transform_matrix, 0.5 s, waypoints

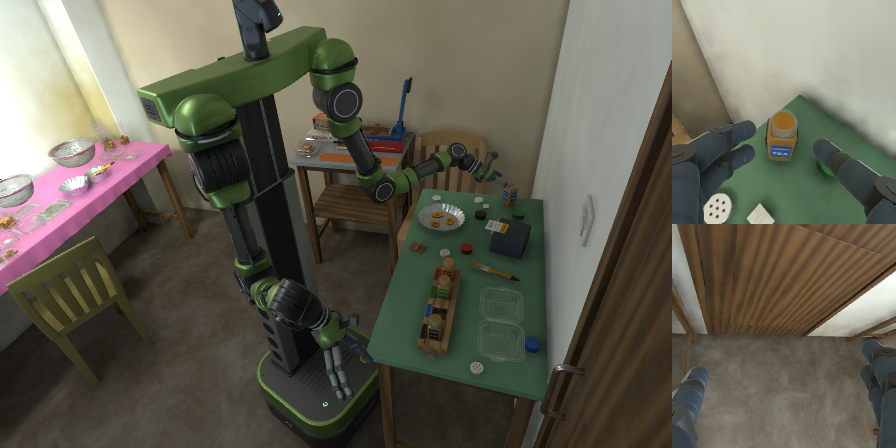R 524 -299 241, 69 -13 -72, 27 -87 41, 126, tips 0 -75 146, 12 74 147, -12 74 147. L 412 765 132, 40 69 -60, 86 -50 0, 49, tips 0 34 145, 12 -32 147, -12 -32 147. Base. Camera 919 -687 1091, -57 56 -61, 76 64 -11
right matrix: 0.676 0.271 0.686 0.524 0.477 -0.870 -0.126 -0.299 0.562 0.413 -0.717 0.241; gripper: 0.126; thumb: 0.000 -0.075 0.146; index: 0.012 0.074 0.147; middle: -0.012 0.074 0.147
left matrix: 0.306 0.864 0.400 0.412 0.517 -0.503 0.692 0.765 0.800 -0.005 -0.601 0.132; gripper: 0.049; thumb: 0.000 0.034 0.145; index: 0.012 -0.032 0.147; middle: -0.012 -0.032 0.147
base: 0.000 0.000 0.000

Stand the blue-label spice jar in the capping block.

left matrix: 0.298 0.864 0.407 0.436 0.518 -0.504 0.691 0.804 0.802 0.005 -0.597 0.067; gripper: 0.054; thumb: 0.000 0.036 0.145; index: 0.012 -0.035 0.147; middle: -0.012 -0.035 0.147
